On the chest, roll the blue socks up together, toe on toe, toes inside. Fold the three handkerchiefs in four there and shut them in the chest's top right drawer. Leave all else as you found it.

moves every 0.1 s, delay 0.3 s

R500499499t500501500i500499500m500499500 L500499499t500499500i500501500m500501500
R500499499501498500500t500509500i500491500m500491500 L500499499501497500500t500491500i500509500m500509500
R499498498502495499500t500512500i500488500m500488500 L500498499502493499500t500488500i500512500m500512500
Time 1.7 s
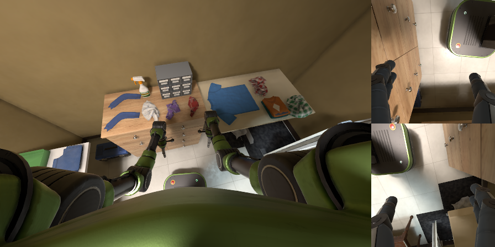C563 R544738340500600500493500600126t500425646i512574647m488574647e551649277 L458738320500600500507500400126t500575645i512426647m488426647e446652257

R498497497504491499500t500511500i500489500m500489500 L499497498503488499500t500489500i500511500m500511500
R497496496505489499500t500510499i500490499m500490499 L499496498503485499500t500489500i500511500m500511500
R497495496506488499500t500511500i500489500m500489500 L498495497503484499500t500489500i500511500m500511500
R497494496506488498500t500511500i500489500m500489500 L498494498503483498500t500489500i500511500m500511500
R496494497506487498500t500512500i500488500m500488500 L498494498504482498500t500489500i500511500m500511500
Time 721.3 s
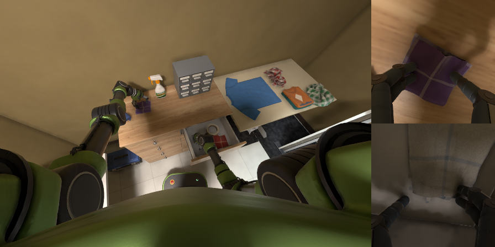C563 R525748329502600498557497418083t500449645i512550646m488548647e556654241 L412706399501600500585500553060t500539646i512462646m488462646e420612316

hold
hold
Rt500499500
Ri500498500
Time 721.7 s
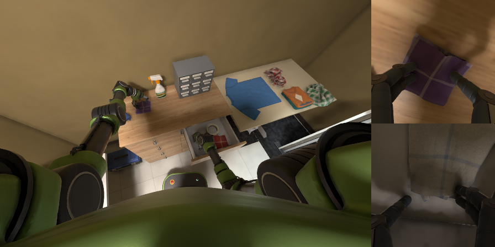C563 R524748330502600498555497417078t500452645i512547646m488548647e556654242 L412706399501600500585500553060t500539646i512462646m488462646e420612316

Ri500499501
hold
R500499499t500509500i500490500m500492500
R500495498501499501500t500513500i500488500m500488500
R501491496501498501500t500512500i500488500m500488500
R501489496501496501500t500501500i500499500m500499500
R501490495500495500500t500507499i500495499m500495499
R501493494499494499500t500503500i500496500m500496500
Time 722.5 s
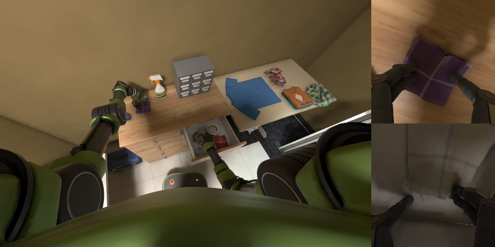C563 R524748330502600498555497417065t500459645i512541647m488542647e556654242 L412706399501600500585500553060t500539646i512462646m488462646e420612315

R501495494499494499500m500495500
R501497495499493499500t500504500i500497500m500497500
R501499495499494500500t500513497i500490498m500491498
R501500495499494500500t500500501i500499500m500499500
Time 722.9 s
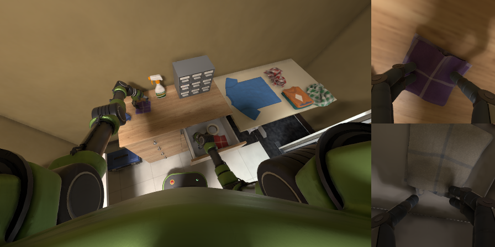C563 R524745329501600498559498419051t500466645i512534646m488535646e556653240 L412706399501600500585500553060t500539646i512462646m488462646e420612315

R502501495499495500500t500496501i500502501
R502502495500495500500
R502503496500496500500
R502504497i500501500
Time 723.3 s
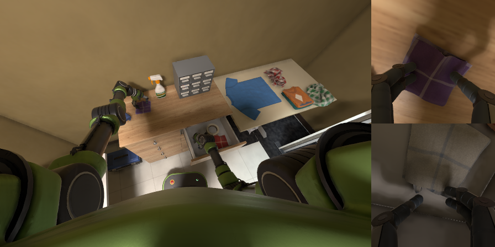C563 R525744327502600497564496424037t500474644i512527646m488529645e557653239 L412706399501600500585500553060t500539646i512462646m488462646e420612315

R501505499
R501505499
R501505500
hold
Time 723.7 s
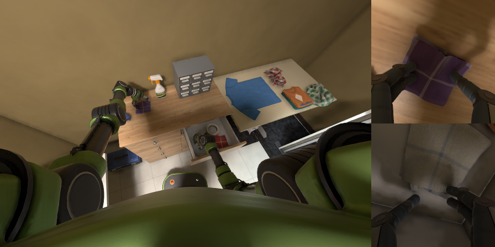C563 R525745326503600497568496427047t500467646i512532647m488532646e557653239 L412706399501600500585500553060t500539646i512462646m488462646e420612315

hold
R500500499
hold
hold
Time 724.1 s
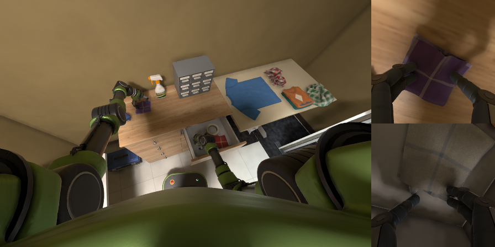C563 R525747326503600497568496427047t500467646i512532647m488532646e556653239 L412706399501600500585500553060t500539646i512462646m488462646e420612315

hold
R501501499
hold
R501502499
R500502499
R500503499
hold
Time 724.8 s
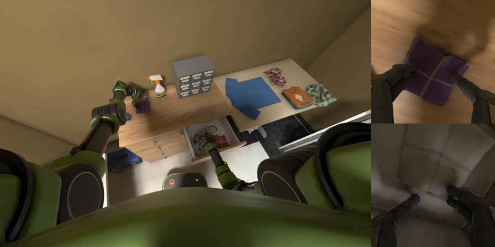C563 R525747326503600497568496427047t500467646i512532647m488532646e556653240 L412706399501600500585500553060t500539646i512462646m488462646e420612315

hold
Rt500499500
hold
hold
Rt500494500i500504499m500504500
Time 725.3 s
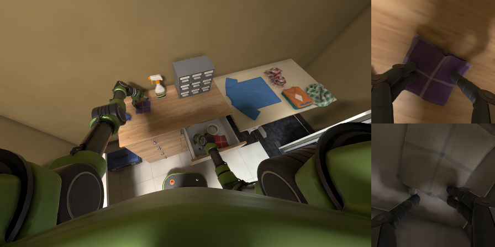C563 R525748326503600497568496427047t500468645i512532647m488532646e556653240 L412706399501600500585500553060t500539646i512462646m488462646e420612316

R501502499500503499500t500488500i500510499m500509500
R502501500500507499500t500486500i500512499
R502501500500509500500t500488500i500509500
R502501502500510500500t500490500i500502500
R502501503500509500500
R501501503500508500500t500500501m500498500
R500501504500506500500t500513499i500492500m500491499
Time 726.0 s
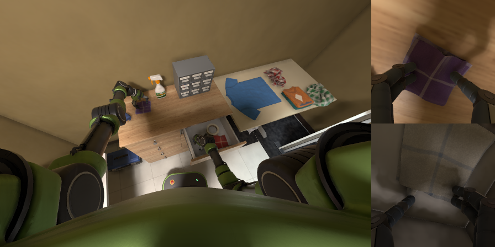C563 R526748327503600497564496423067t500457645i512542646m488540646e556653240 L412706399501600500585500553060t500539646i512462646m488462646e420612316

R500501503500505500500t500523497i500485499m500485498
R500501502t500526495i500482498m500483497
R500501501500503500500t500516498m500488499
Ri500492500m500492500
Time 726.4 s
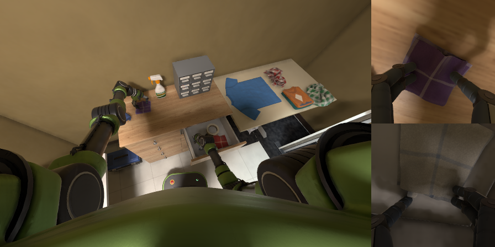C563 R526748328502600497557497418067t500456645i512541646m488538646e556653240 L412706399501600500585500553060t500539646i512462646m488462646e420612316

Rt500501502
R500500500t500484503i500513502m500514502
Rt500479503i500522502m500520502
Rt500482502i500524502
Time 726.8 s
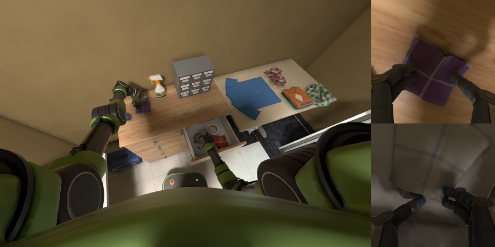C563 R526748328502600497554496416026t500479642i512524644m488522644e556653241 L412706399501600500585500553060t500539646i512462646m488462646e420612315

Rt500486501i500519500
Rt500490500i500512499m500504500
Rt500491500i500506499
Rt500493500i500496500
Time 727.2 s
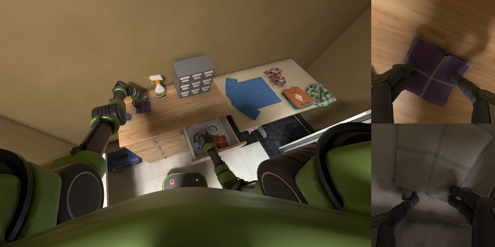C563 R525748329502600497554497416058t500464645i512540647m488537647e556653241 L412706399501600500585500553060t500539646i512462646m488462646e420612316

Ri500491501
R501500499t500496501i500491501
R501497499i500493500
R501495499t500499501
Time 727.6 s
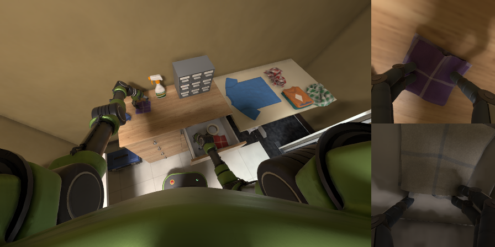C563 R525748329501600498554497416072t500456645i512550646m488540647e556653241 L412706399501600500585500553060t500539646i512462646m488462646e420612316

R500492499i500496500
R500490499t500504500i500499500
R500489499t500504500
R500491499t500504500i500501500
